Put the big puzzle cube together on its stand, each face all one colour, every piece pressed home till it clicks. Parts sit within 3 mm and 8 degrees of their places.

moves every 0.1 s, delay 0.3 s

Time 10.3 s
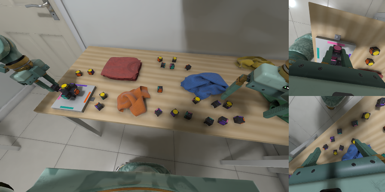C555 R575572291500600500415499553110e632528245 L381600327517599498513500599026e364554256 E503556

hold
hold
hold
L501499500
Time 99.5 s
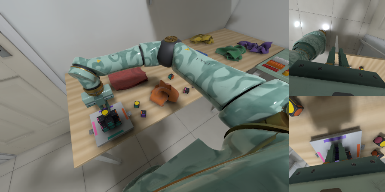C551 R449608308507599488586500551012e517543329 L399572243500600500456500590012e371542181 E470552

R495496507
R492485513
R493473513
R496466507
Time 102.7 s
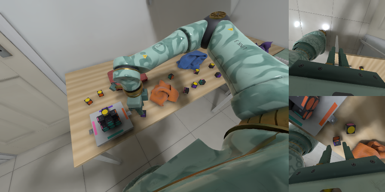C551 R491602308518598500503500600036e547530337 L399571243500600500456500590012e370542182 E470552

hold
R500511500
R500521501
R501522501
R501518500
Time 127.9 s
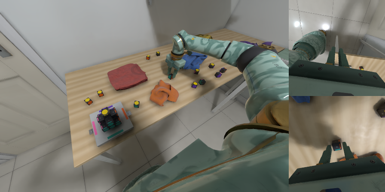C551 R539611379501600500557500418036e589548327 L399571243500600500456500590012e370542182 E470552

R500500500500500500464
hold
hold
hold
R500490499500499500500
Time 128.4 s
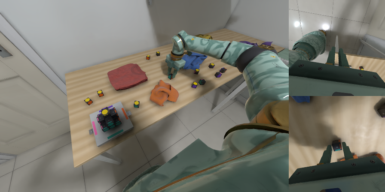C551 R539611380501600500557500418026e589548327 L399571243500600500456500590012e370542182 E470552

R499473498500498500500
R495459492500494500500
R487453483500486500500
R478458474500480500500
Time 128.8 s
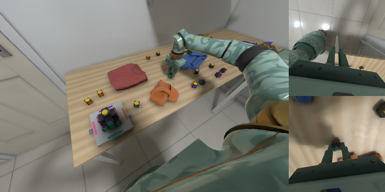C551 R538605379501600500558500418026e590546327 L399571243500600500456500590012e370542182 E470552

R470470465499478500500
R464481458499478500500
R462490454499479500500
R461494454499479500500
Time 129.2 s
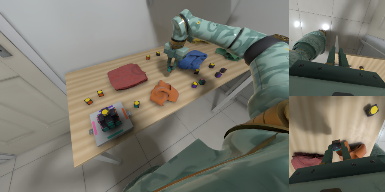C551 R527587366500600501580500440026e590540327 L399571243500600500456500590012e370542182 E470552

R461495454499478500500
R461496454499478500500
R461496455499479500500e470495512
R460495454499478500500
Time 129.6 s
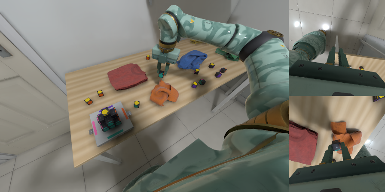C551 R513584348501600501594500465026e583539331 L399571243500600500456500590012e370542182 E470552

R460495454500478501500
R461496454499479501500
R461496454499478500500
R460495454499478500500
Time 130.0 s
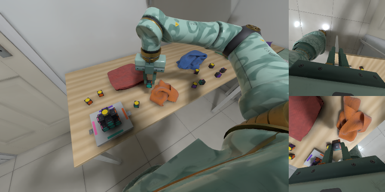C551 R496582329501600501600499497026e568537336 L399572243500600500456500590012e370542182 E470552

R460495454499479500500
R462501456499479501500
R463511458500478501500
R472519468500483501500
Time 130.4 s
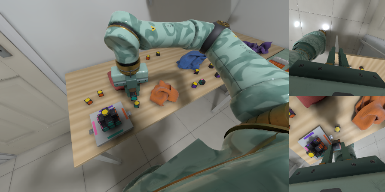C551 R479580308501600501596499529026e545535337 L399572243500600500456500590012e370542182 E470552

R486523483499492501500
R496520495
R500510499
hold
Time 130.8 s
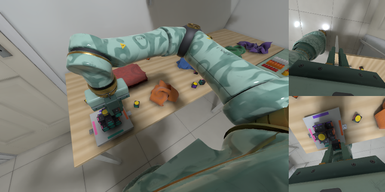C551 R468587295501600501586499551026e529538334 L399572244500600500456500590012e371542182 E470552

hold
hold
hold
R496504500
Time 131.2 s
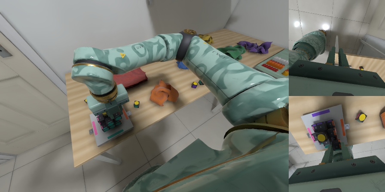C551 R467590295500600501586500551026e529540334 L399572243500600500456500590012e370542182 E470552

R492508500501499500500
R493511501
R495511501500500500500
R498509500
R499506500
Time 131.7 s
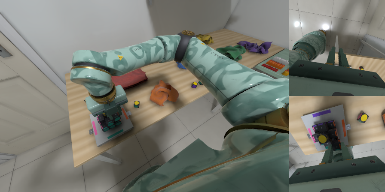C551 R465593295500600501586499552026e527542334 L399572243500600500456500590012e370542182 E470552

R499503500
hold
hold
R500499499500500500510
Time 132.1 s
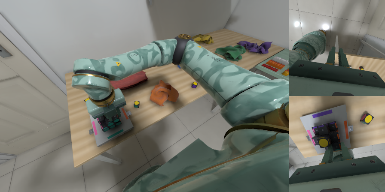C551 R464596295500600501586499551026e526544333 L399572243500600500456500590012e370542182 E470552

hold
hold
hold
hold
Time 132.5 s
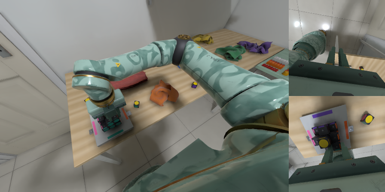C551 R464596295501600501586499551036e526544333 L399572243500600500456500590012e370542182 E470552

R502497501
R505495502
R511497505
R516500508499500500500
R512504506
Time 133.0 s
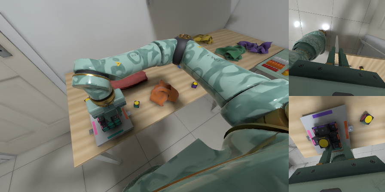C551 R465595296500600501586499551036e527543334 L399572243500600500456500590012e370542182 E470552

R504508502
R499511500500500500500
R499513500
R499515500
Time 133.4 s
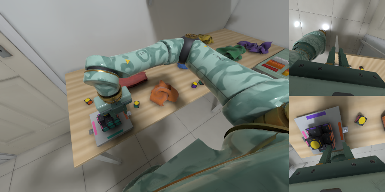C551 R469597298500600500586500552035e532544335 L399572244500600500456500590012e370542182 E470552

R499517500
hold
R500514500
R500502500
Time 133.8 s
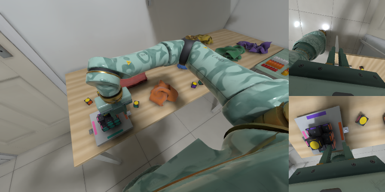C551 R468597298498600499586502552035e533545336 L399572244500600500456500590012e370542183 E470552

R501487500
R501469500
R502460499
R501473499
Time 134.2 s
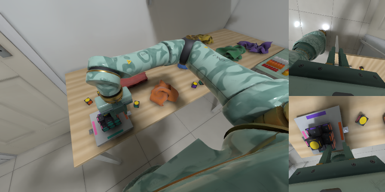C551 R469595298499600499586501551036e533543335 L399572243500600500456500590012e371542182 E470552

R500490500
R500497500
hold
hold
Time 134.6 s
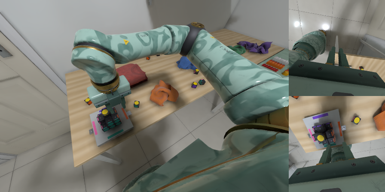C551 R469583298500600500586500551036e532536335 L399572243500600500456500590012e370542182 E470552

hold
R516502509500506500500
R533503518500512500500e538509507
R545504523500516500500
R550505526501519500500
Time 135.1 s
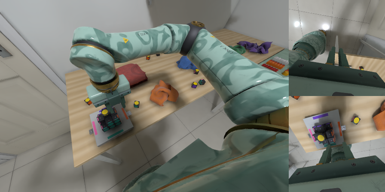C551 R470583298500600500586500550036e536536336 L399572243500600500456500590012e370542182 E470552

R553505528501521500500
R554505528500521500500
R553505528500520499500
R552505528500520499500
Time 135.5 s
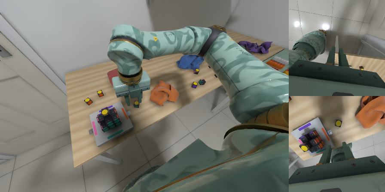C551 R490585310499600500597500526036e562539337 L399571243500600500456500590012e370542182 E470552

R554505529500520499500
R554505529500520499500
R553505529501520500500
R553505529501521500500
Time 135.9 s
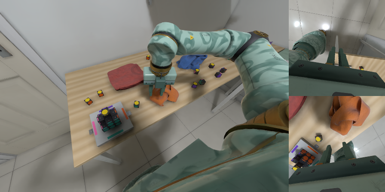C551 R513588323499600500600501495036e590541327 L399571243500600500456500590012e370542182 E470552

R553504528500521499500
R553504529500520499500
R553504530501520499500
R553505530501521499500
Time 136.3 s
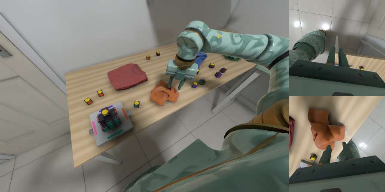C551 R536590336499600500594501465036e608540312 L399571243500600500456500590012e370542182 E470552

R553505529500520500500
R553505529500520500500
R553504530501520500500
R553505530501520499500
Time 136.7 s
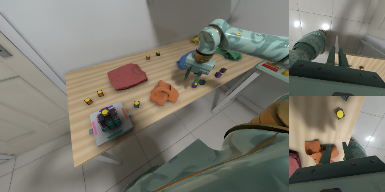C551 R560592350500600500578500437036e617538301 L399571243500600500456500590012e370542182 E470552

R554505531500521499500
R553505531500521500500
R553505530501520500500
R553505530501520499500
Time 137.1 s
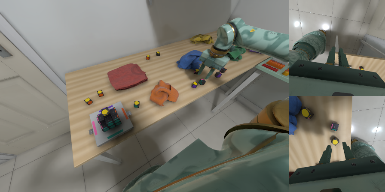C551 R583595363500600500555500417036e618537299 L399571243500600500456500590012e370542182 E470552

R553505530501520499500
R551507530501520499500
R537510522501516499500
R522512514500510499500e484503519
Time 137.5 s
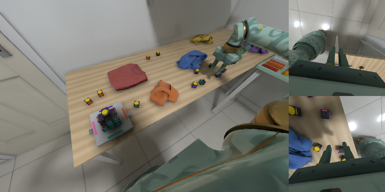C551 R607597376500600500527500404036e614539305 L399571243500600500456500590012e370542182 E470552

R511507507500505499500
hold
hold
R500500500501500500500
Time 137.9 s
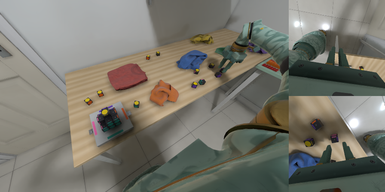C551 R621601385500600500506500400036e608541313 L399571243500600500456500590012e370542182 E470552

hold
hold
hold
hold
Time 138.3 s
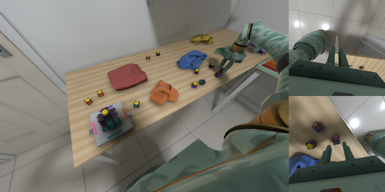C551 R621601385501600500506500400036e608541313 L399571243500600500456500590012e370542182 E470552

R502509501500501500500
R503518501
R502519501
R501515500
R500509500
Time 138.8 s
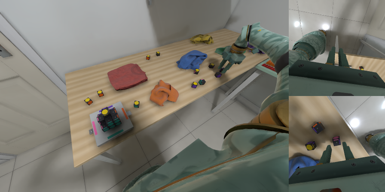C551 R622607385501600500505500400036e607542314 L399571243500600500456500590012e370542182 E470552

R500505500
hold
hold
hold
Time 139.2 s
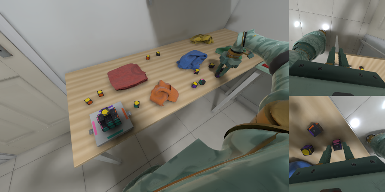C551 R622611386501600500505500400036e606544315 L399571243500600500456500590012e370542182 E470552

R501499499500500500464
hold
hold
hold
R500490500
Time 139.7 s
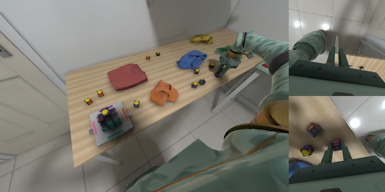C551 R622611385501600500505500400026e606544315 L399571243500600500456500590012e370542182 E470552

R499473499500498500500
R491462495500491500500
R478459489500480500500
R465466483500473500500
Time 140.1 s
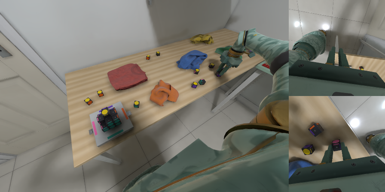C551 R622605385501600500506500400026e607542314 L399571243500600500456500590012e370542182 E470552

R454479478499470500500
R448489476499470500500
R446493475499471500500
R446493474499471501500
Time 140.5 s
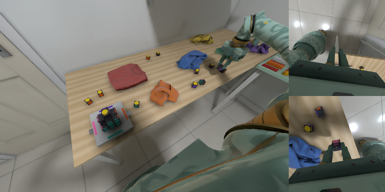C551 R608591379501600501542500409026e614539305 L399571243500600500456500590012e370542182 E470552

R446493475499470501500
R446494474499470501500
R446494474499470501500
R445493475499470500500
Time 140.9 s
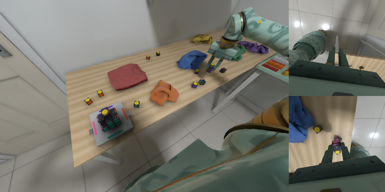C551 R584588368501600501577500436026e617538302 L399571243500600500456500590012e370542182 E470552

R446493475499471500500
R447494475499471501500
R446494475499470501500e483499523
R446494475499470500500
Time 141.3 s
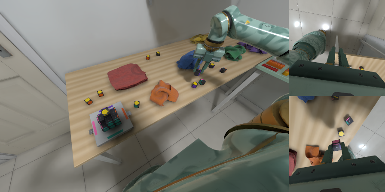C551 R561585357501600501597499476026e614538306 L399571243500600500456500590012e370542182 E470552

R446494476500471500500
R446495475499471501500
R446495475499470501500
R446495475499470500500
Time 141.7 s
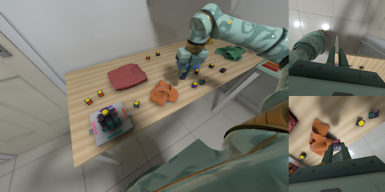C551 R537582346501600501598499520026e604538317 L399572243500600500456500590012e370542182 E470552

R446495475500471500500
R446495475500471501500
R446495475499470501500
R446495476499470500500
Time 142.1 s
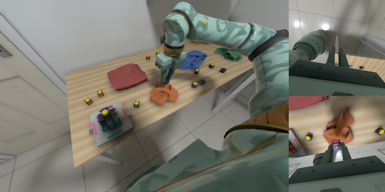C551 R514580334501600501579499561026e585537329 L399572243500600500456500590012e370542182 E470552

R446494476499471500500
R446494475499471501500
R446495475500470501500
R446495475500470501500
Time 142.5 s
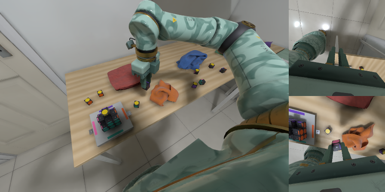C551 R490578323501600500545499589026e561534337 L399572243500600500456500590012e370542182 E470552

R445495475499470501500
R445496476500471501500
R446498476500471501500
R450508477500470501500
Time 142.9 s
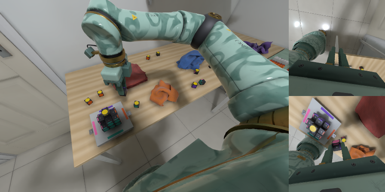C551 R467576312501600500501500600026e535530335 L399572243500600500456500590012e370542182 E470552

R458524480500470501500
R471533487500477501500
R487531494499489501500
R497522499
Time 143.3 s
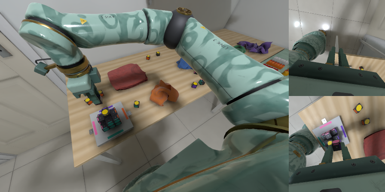C551 R446580302501600501457500590026e514528328 L399572243500600500456500590012e370542182 E470552

R500510500
hold
hold
hold
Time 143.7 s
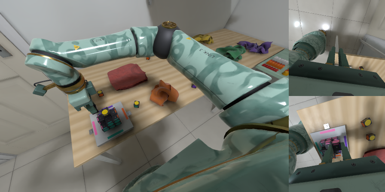C551 R442590301500600500449500586026e511534326 L399571243500600500456500590012e370542182 E470552

hold
R504505499
R507511498
R506511499
R504510499
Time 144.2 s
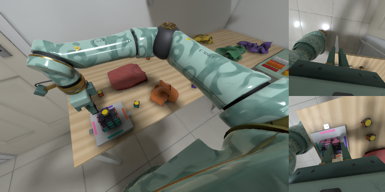C551 R443591301500600500449500586026e511535327 L399572243500600500456500590012e370542182 E470552

R503508499
R502506499
R501504499
R501501499
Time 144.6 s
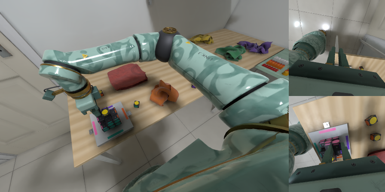C551 R445596300500600500449500586026e513538328 L399572243500600500456500590012e370542182 E470552

hold
hold
R500499500500500499510
hold
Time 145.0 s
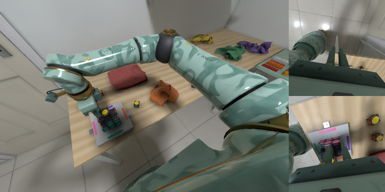C551 R445597300500600500449500586026e513538328 L399572243500600500456500590012e370542182 E470552

hold
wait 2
R500497501
R498495504
R494496510500500501500
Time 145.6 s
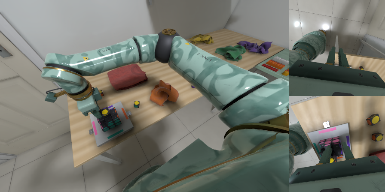C551 R445596300501600500449501586036e512538327 L399572243500600500456500590012e370542182 E470552

R490499514
R494504510
R499508503
R501510500
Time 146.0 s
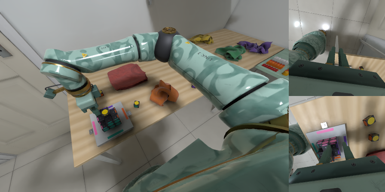C551 R442595304500600500449500586036e512537327 L399572243500600500456500590012e370542182 E470552

R501514500
R501516500
R501517500
hold
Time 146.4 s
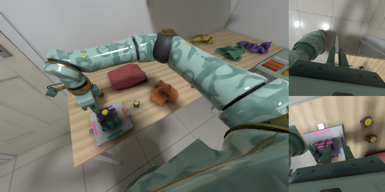C551 R441597305500600499449501586036e511538327 L399572244500600500456500590012e370542183 E470552

R501515500
R501502500
R500487500502500501500
R500469500e502484500
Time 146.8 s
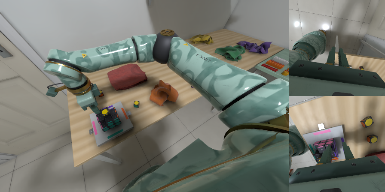C551 R441597305501600498449502586036e511538327 L399572244500600500456500590012e370542183 E470552

R501459499
R501472499
R500490500
R500498500
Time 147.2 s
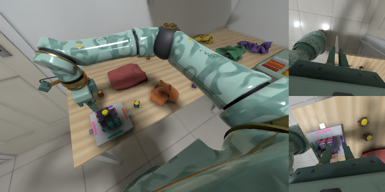C551 R442586305500600500449500586036e512532327 L399571243500600500456500590012e370542182 E470552

hold
hold
R500499500
R503500501
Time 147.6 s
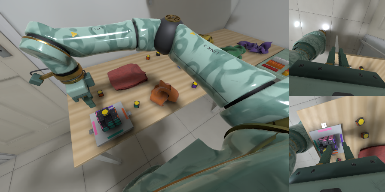C551 R442583305500600500449500586036e512530327 L399572243500600500456500590012e370542182 E470552

R517501506500501499500
R533503513501502499500
R546504518501503498500
R553505521501504497500
R555505522501504497500
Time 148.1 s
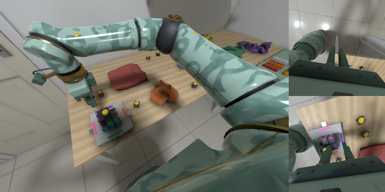C551 R447584307501600500450500586036e519530330 L399572244500600500456500590012e371542182 E470552

R556505521501504497500
R556505521502504497500
R556506521502504497500e553503502
R556506521501504497500
